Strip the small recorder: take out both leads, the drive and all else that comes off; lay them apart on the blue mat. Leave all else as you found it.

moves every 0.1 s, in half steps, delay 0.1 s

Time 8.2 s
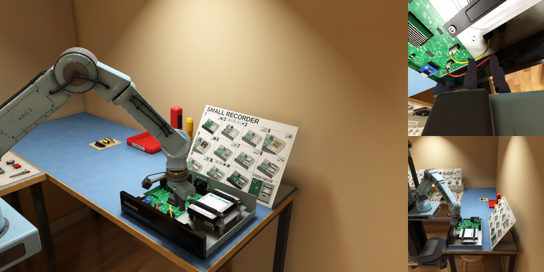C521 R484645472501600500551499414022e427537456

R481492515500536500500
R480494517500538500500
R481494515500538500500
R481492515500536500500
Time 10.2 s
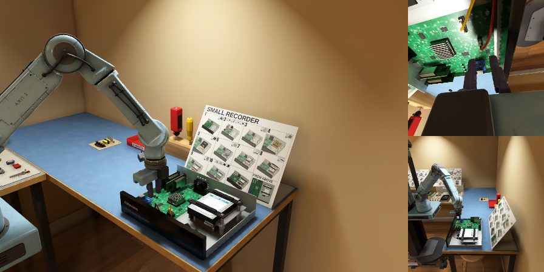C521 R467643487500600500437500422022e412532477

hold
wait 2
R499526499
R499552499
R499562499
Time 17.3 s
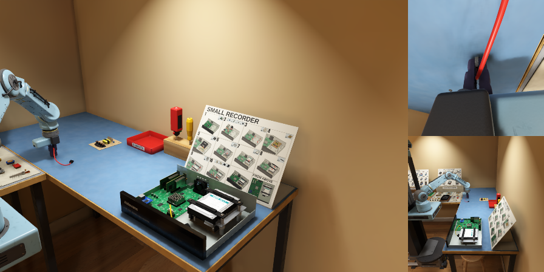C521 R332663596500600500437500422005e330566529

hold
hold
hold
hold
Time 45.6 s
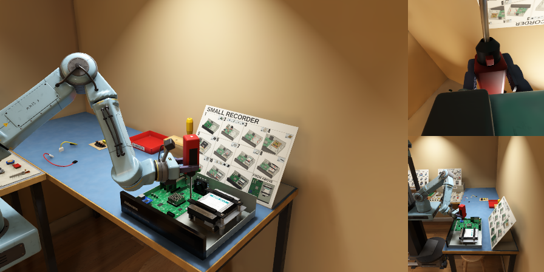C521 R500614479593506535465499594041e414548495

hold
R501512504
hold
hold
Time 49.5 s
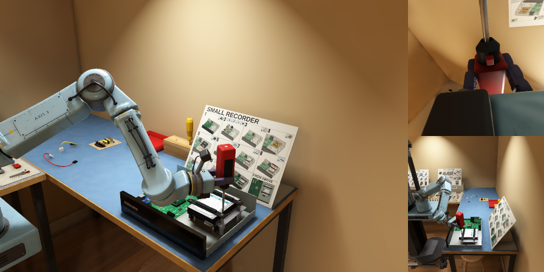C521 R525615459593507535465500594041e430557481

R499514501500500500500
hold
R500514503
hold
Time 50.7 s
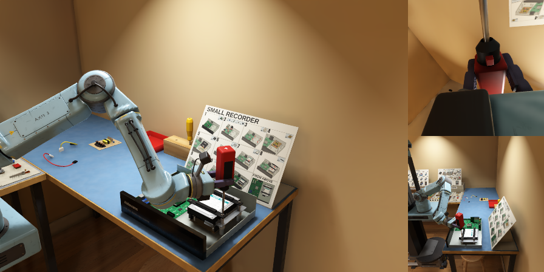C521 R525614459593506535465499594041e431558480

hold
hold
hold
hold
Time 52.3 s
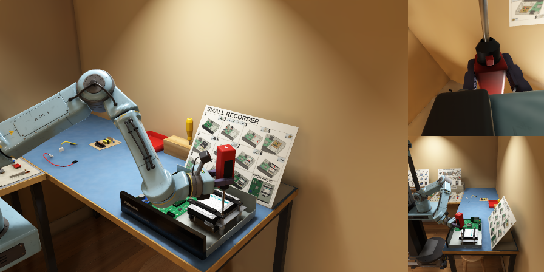C521 R525614459593506535465499594041e430557480

hold
hold
hold
hold
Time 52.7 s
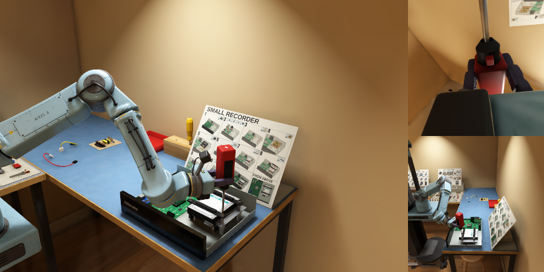C521 R525614459593506535465499594041e430557480

hold
hold
hold
hold
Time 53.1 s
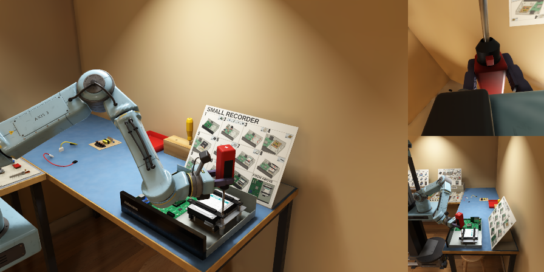C521 R525614459593506535465499594041e430557480

hold
hold
R500502503
R501486504
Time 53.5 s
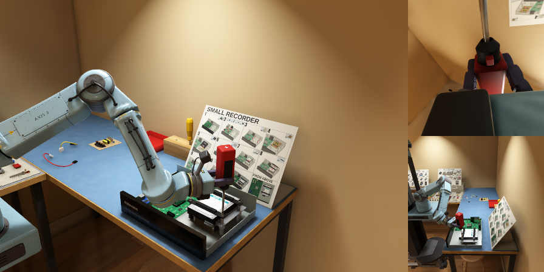C521 R525614459593506535465499594041e430557480

R507470513
R517458523
R533470543
R547486560
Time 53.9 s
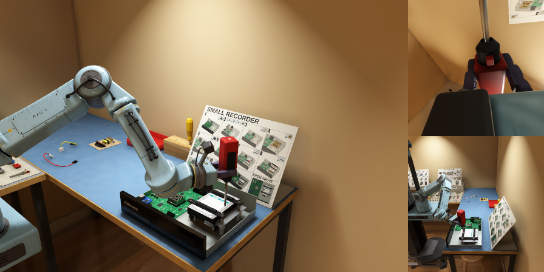C521 R528608463593507535465500594041e428555482

R552502564
R546510559
R531518540
R515522521
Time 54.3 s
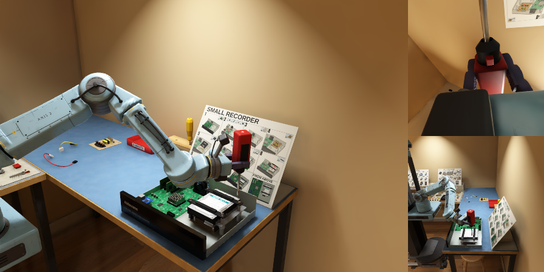C521 R539609476593507535465500594041e429562488

R504514507
R501506501
hold
hold
hold
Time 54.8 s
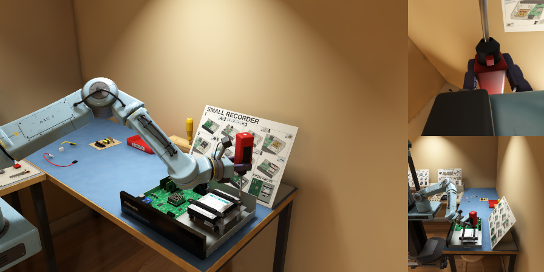C521 R540611477593507535465500594041e429564488

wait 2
R499506499
R499518499
R499526499
R499520499
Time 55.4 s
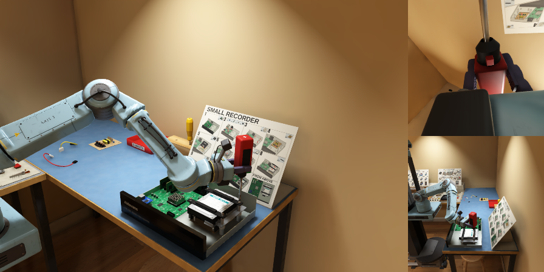C521 R539614477593507535465500594041e430565488

R499516499
R500518500
R501518501
hold
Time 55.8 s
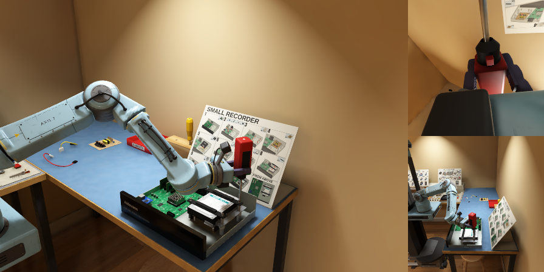C521 R539615476593506535465499594041e430567488

hold
hold
R500514503
hold
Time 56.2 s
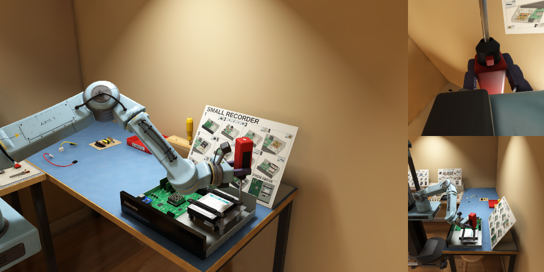C521 R539615476594506535465499594041e430567488

R500516503
hold
hold
hold
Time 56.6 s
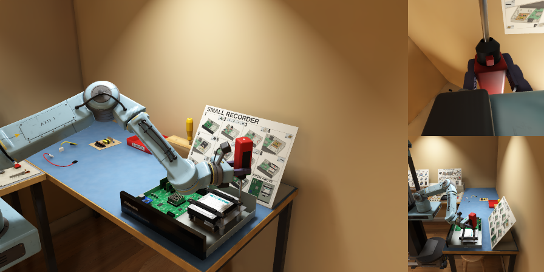C521 R539615476593506535465499594041e430567488

hold
R501516501
hold
hold
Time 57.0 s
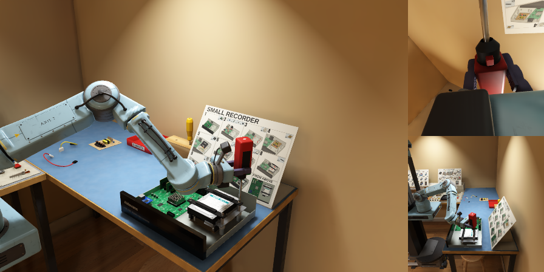C521 R539615476593506535465499594041e430567488

hold
hold
hold
R500516503
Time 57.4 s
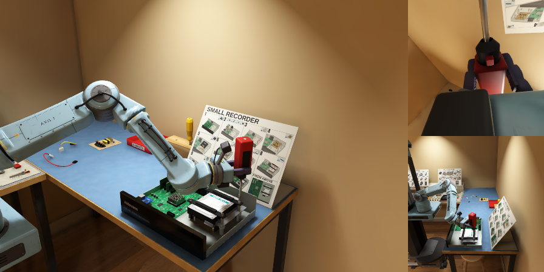C521 R539614476593506535465499594041e431567488

hold
hold
hold
hold
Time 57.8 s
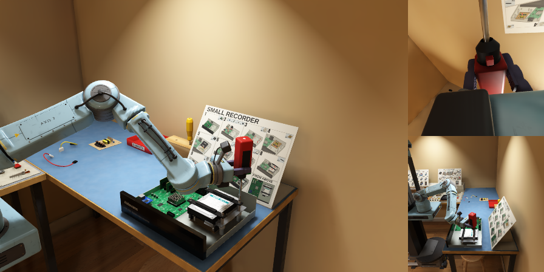C521 R539614476593506535465499594041e430567488

hold
hold
R500516503
hold
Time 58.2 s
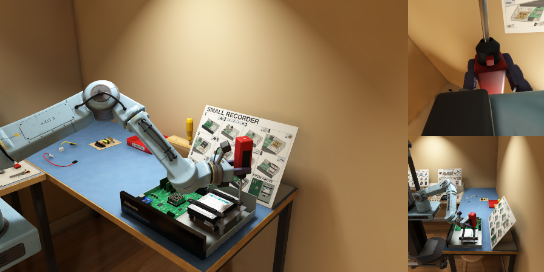C521 R539614476593506535465499594041e430566488

hold
hold
hold
R501518501
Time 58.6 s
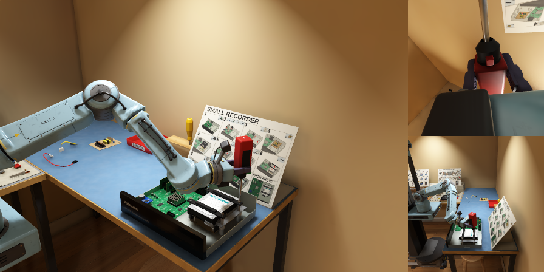C521 R539614476593506535465499594041e430566488

hold
hold
hold
R500516503
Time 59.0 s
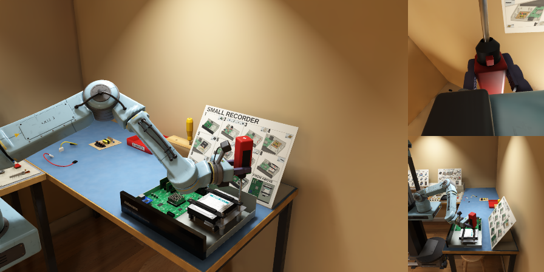C521 R539614476593506535465499594041e430566488

hold
hold
hold
R501500501
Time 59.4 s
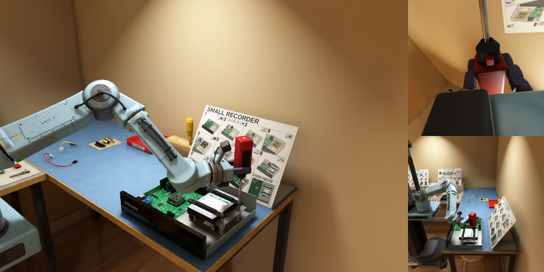C521 R539614476593506535465499594041e430566488

R499484504
R480466517
R457458533
R437472553
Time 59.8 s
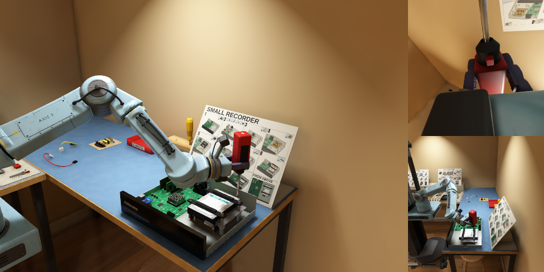C521 R536609479593507535465500593041e428563489

R426492564
R421502565
R426508561
R447518546
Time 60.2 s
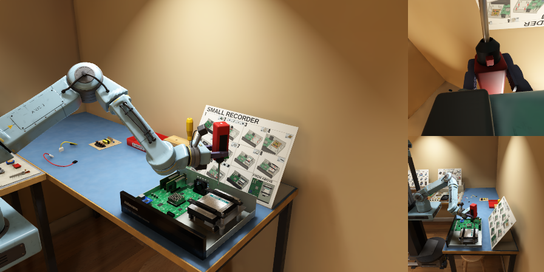C521 R519608493593507536464500593041e412555502

R470526526
R490520510
hold
hold
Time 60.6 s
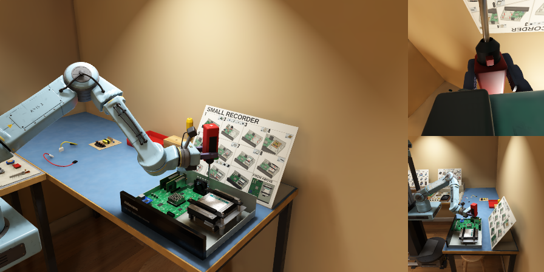C521 R515612497593507535465500594041e410556505

hold
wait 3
R499506499
R496516499
R496522499500498500500
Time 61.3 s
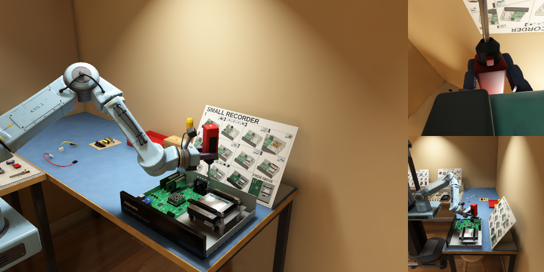C521 R514613497593507535465500594041e410557505

R499518499
R500516500
hold
R500516503
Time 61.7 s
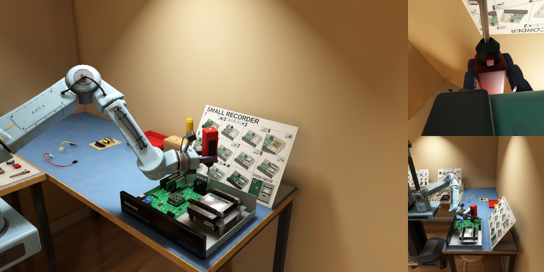C521 R514615496593506536464499593041e411559505

hold
hold
hold
hold
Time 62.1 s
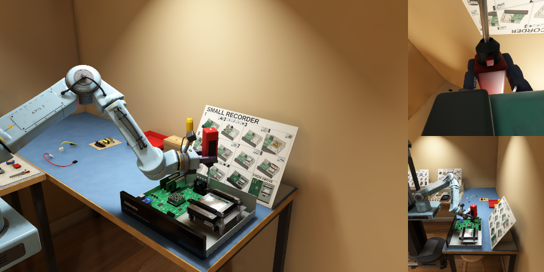C521 R514615496593506536464499593041e411559505

hold
hold
hold
hold
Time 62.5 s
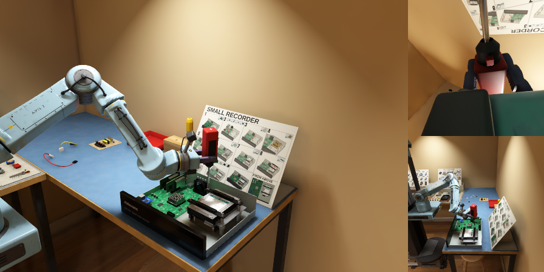C521 R514615496593506536464499593041e411559505

R500514503
hold
hold
hold
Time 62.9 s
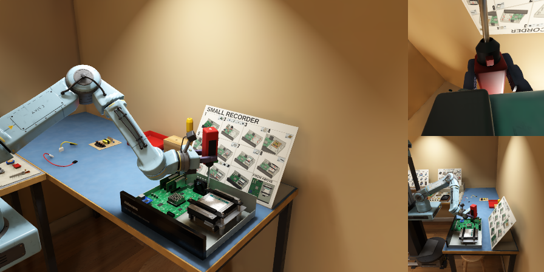C521 R514615496593506536464499593041e411559505

hold
hold
R500514503
hold
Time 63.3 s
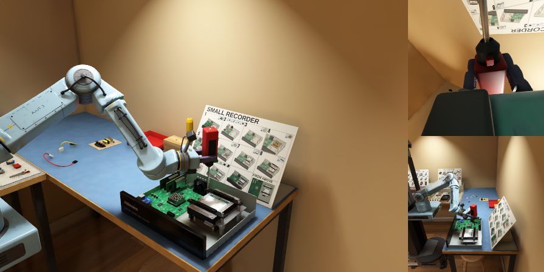C521 R514614496593506536464499593041e411558505

hold
hold
hold
hold
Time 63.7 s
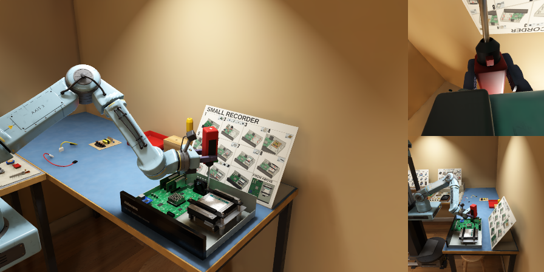C521 R514614496593506536464499593041e411558505

R500514503
hold
hold
hold
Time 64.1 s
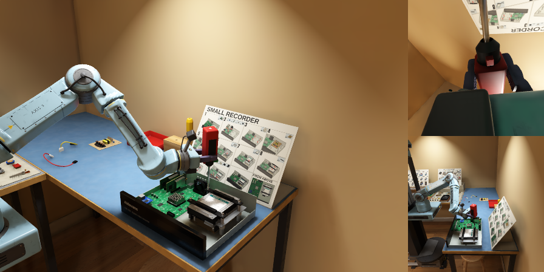C521 R514614496593506536464499593041e411558505

hold
hold
hold
R500514503
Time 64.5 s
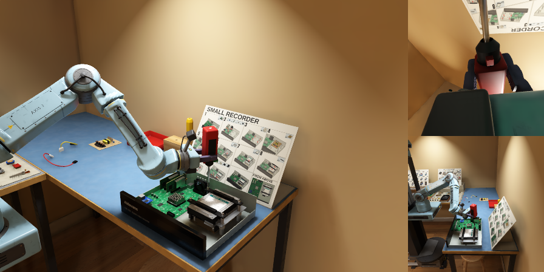C521 R514614496593506536464499593041e411558505

hold
hold
hold
hold
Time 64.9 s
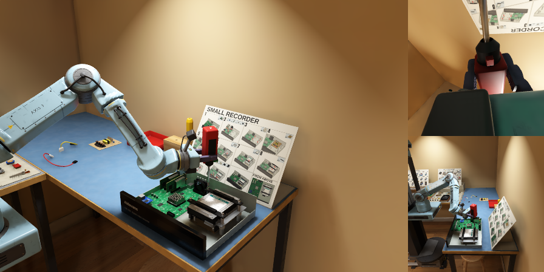C521 R514614496593506536464499593041e411558505

hold
hold
hold
hold
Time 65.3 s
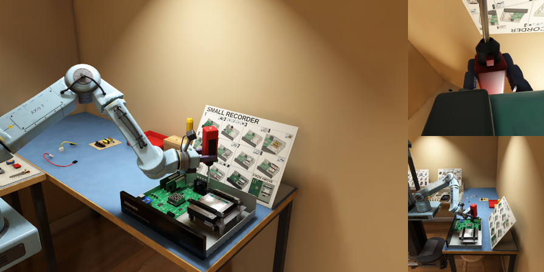C521 R514614496593506536464499593041e411558505

R500498503
R498480507
R491462525499498501500
R482454551500494500500
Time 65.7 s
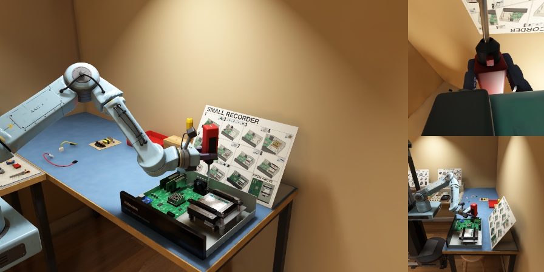C521 R514610499593507537463500593041e408555505

R475460580501490499500
R469472597501488499500
R466478606500486500500
R466484606500486500500
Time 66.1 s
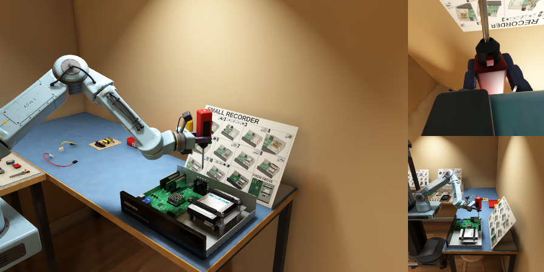C521 R508603518589507544455500590041e398551510

R468486607500484500500
R466490608500484500500e466500519
R466488606500486500500e467502518
R465488607500486500500e467506521
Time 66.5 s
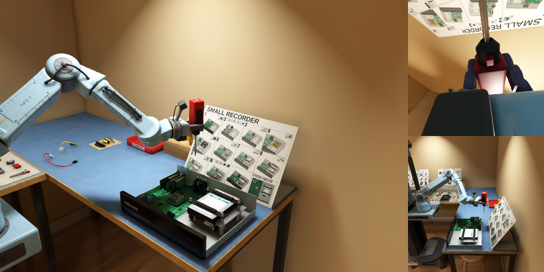C521 R501601541584507554446500584041e390552515

R465488607500486500500e471510519
R466488606503486500500e476512518
R466488606503486500500e479514518
R465488607500486500500e481516518
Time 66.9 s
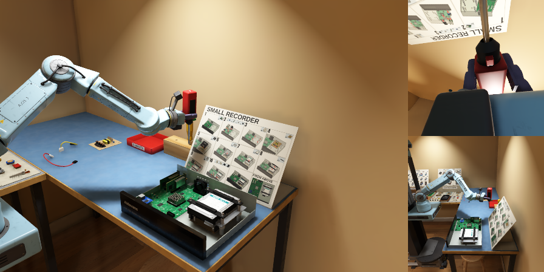C521 R494599565578507562438500578041e384554519

R466488606500486500500
R466488606500484500500
R466488606500484500500
R465490607500486500500
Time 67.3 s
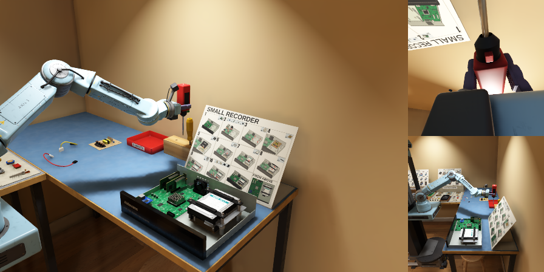C521 R487596588571507570429500571041e382559523

R463492606501486499500
R466500600501486499500
R475512577500488500500
R484528552501492501500
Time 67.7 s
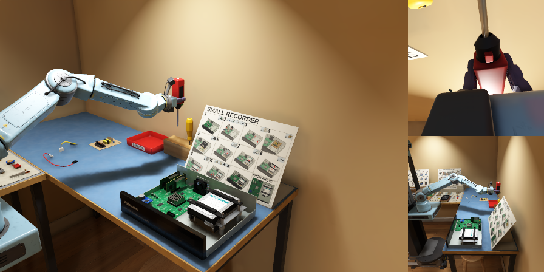C521 R480596607564507576424501565041e382566526

R493552524
R497574508
R500570500
R501548499e506530506
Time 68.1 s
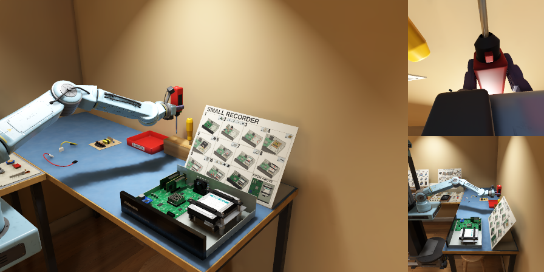C521 R479609612563507578422500563041e383576529

R500524497e506510500
R500508500
hold
hold
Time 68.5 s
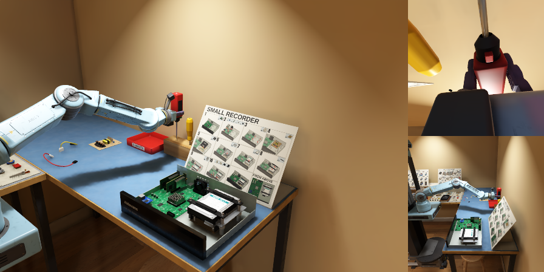C521 R479614612563507578422500563041e384580530

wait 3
R500508497
R499518496
R500526497
R499530499
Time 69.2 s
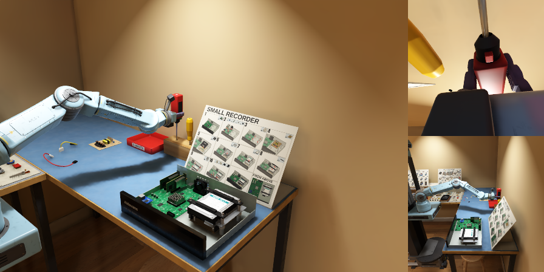C521 R479616612563507578422500563041e384581530

R500546497
R499552499
R500550500
R501540499
